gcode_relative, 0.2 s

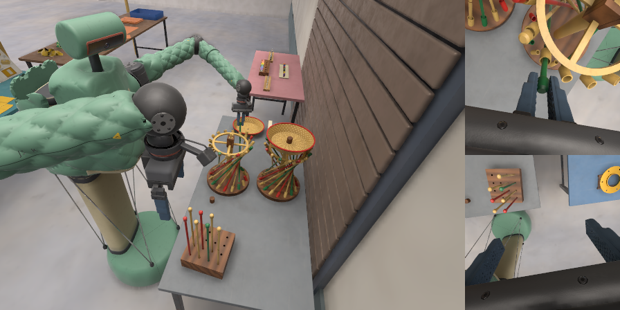R 496 -550 1447, 0 0 -100, 0 -100 0, 110. L 631 312 1070, 0 -28 -96, -97 -22 7, 15. Base. Camera 631 -890 1868, -2 75 -66, 100 8 5

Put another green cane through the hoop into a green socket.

T2 G91 G1 X0.5 Y-5.3 Z-7.1 A0.0 B0.0 C0.0 S7.5
